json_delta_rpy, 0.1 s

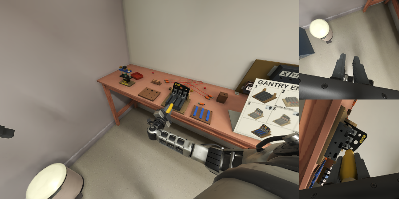R 489 -342 70, 56 -83 0, 55 38 75, 25. L 387 250 311, 38 -1 -93, 0 -100 0, 18. Base. Camera 118 -34 537, 70 -31 -64, -41 -91 0

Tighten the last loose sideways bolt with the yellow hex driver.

{"right": {"rotation": {"roll": -1.8, "pitch": 3.0, "yaw": 0.0}, "grip": 0.14}}
